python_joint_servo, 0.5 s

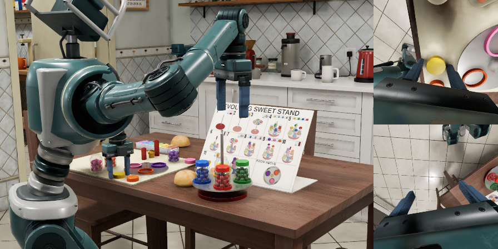R joints 129 76 -96 113 -68 115 -139, 339 -362 370, -1 0 -100, 0 100 0, 110. L joints 87 100 -123 125 68 -61 -46, 248 419 22, 1 0 -100, 97 23 1, 59. Torso joints 363. Base. Camera -233 -1522 575, 36 92 -18, 93 -37 -2
right.servo_j([2.244, 1.326, -1.677, 1.964, -1.180, 2.010, -2.424])
right.gripper.move(0.110)
left.servo_j([1.524, 1.743, -2.139, 2.186, 1.189, -1.067, -0.797])
left.gripper.move(0.059)
torso.move(0.363)
base.move(0.000, 0.000, 0.000)

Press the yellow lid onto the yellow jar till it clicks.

left.gripper.move(0.034)
